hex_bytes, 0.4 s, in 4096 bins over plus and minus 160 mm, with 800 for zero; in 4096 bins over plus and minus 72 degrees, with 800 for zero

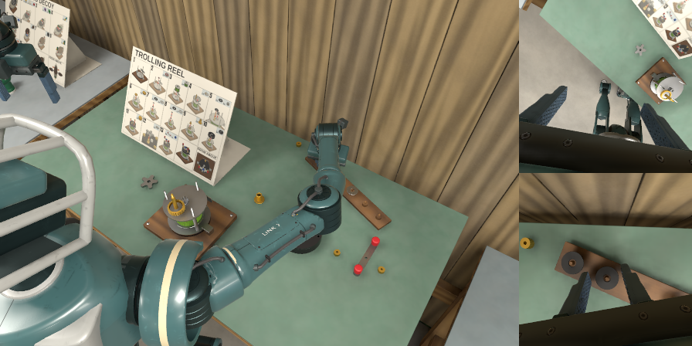R 182 959 832, 12 94 31, 94 -1 -35, 46. L -536 575 724, 0 100 -1, 99 0 -11, 110. Base. Camera 990, -2 77 64, 100 3 0

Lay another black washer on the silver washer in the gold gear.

8117FA7BE807800802C09800800800800800800000800800800
